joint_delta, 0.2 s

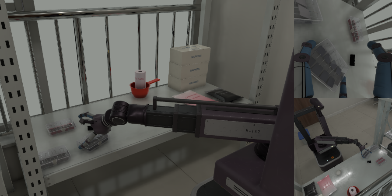R joints -47 59 79 -30 -46 99, 623 493 53, 73 27 -62, 59 -71 39, 141, tips 0 -81 146, 66 38 147, -68 40 146. Torso joints 126. Camera -299 784 636, 77 -49 -41, -54 -84 0

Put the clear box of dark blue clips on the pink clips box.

R500500500501499499499t500497498i498499502m505496503
